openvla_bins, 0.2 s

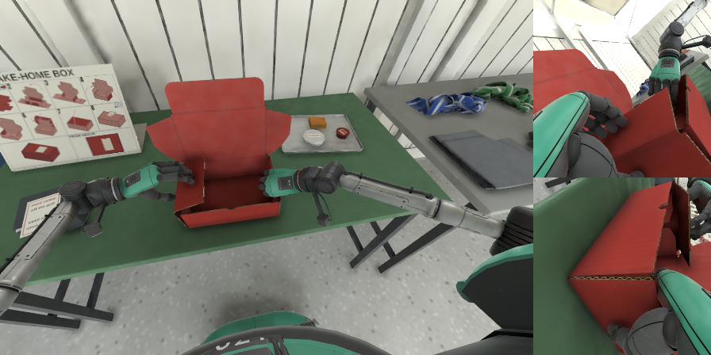R 23 36 658, -11 5 99, -99 11 -12, 4, tips 18 40 123, 20 59 124, 5 60 123, -13 60 121, -27 61 110. L -234 31 579, 64 23 73, -65 67 35, 57, tips 15 -12 124, 21 -83 125, 4 -84 125, -13 -84 122, -28 -85 109. Base. Head -11 46. Camera 559, 2 -64 -77

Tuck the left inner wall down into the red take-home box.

128 128 128 128 128 128 0 128 128 128 128 128 128 128 128 128 128 128 128 128 128 128 134 129 130 122 124 143 74 128 115 126 128 135 127 128 132 127 128 129 128 128 129 128 128 128 128 128 128
